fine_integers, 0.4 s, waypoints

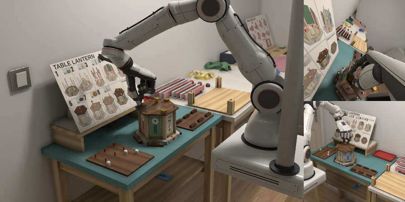R 609 47 169, -1 0 -100, -17 -98 0, 0, tips 6 54 176, 36 80 178, 10 63 98, -14 59 88, -31 58 79. Base. Camera -338 1160 720, 58 -73 -35, -79 -61 -3
60918,4731,16887,-31297,2722,86,0,631,5414,17602,3648,7957,17826,960,6321,9842,-1420,5921,8780,-3097,5828,7946,0,0,0

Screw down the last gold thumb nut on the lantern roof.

60874,4755,16821,-31293,2735,109,0,1982,5799,17422,2924,7373,17468,959,6312,9799,-1430,5916,8750,-2999,5842,7858,-2,-1,2
